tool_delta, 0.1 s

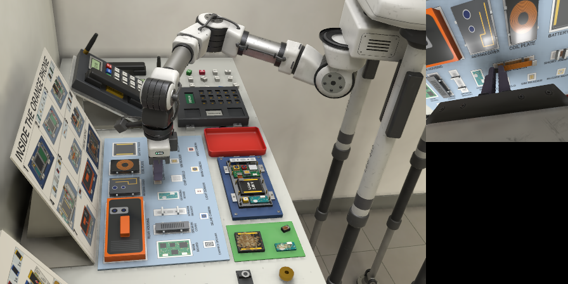R -84 744 886, 0 100 1, -16 -1 99, 8. Base. Camera 777, 4 58 81, 100 -7 0

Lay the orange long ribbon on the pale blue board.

R500500507502500501515 B500500500
